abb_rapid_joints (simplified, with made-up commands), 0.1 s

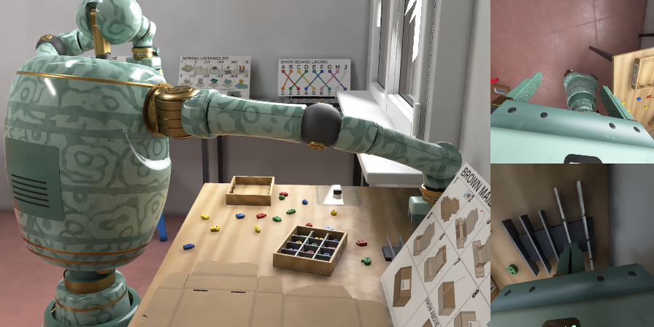R joints 109 82 -129 44 -88 81 -92, 345 -753 25, -1 0 -100, 44 -90 0, 2. L joints 125 46 -93 103 153 -124 102, 487 219 283, 0 0 -100, 0 -100 0, 110. Torso joints 241. Base. Camera -831 -987 574, 81 51 -29, 53 -85 -1
T_ROB_R: MoveAbsJ [108.5,82.0,-129.0,44.5,-88.3,81.0,-91.5], v10, fine, tool0;
T_ROB_R: g_MoveTo 2.2;
T_ROB_L: MoveAbsJ [125.5,45.7,-92.6,102.7,152.7,-124.5,101.9], v10, fine, tool0;
T_ROB_L: g_MoveTo 110.0;
Set_torso [240.7];
Set_base [0.0,0.0,0.0];

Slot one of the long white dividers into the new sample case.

T_ROB_R: MoveAbsJ [111.7,85.3,-128.5,50.4,-93.6,81.2,-87.8], v300, fine, tool0;
T_ROB_R: g_MoveTo 0.2;
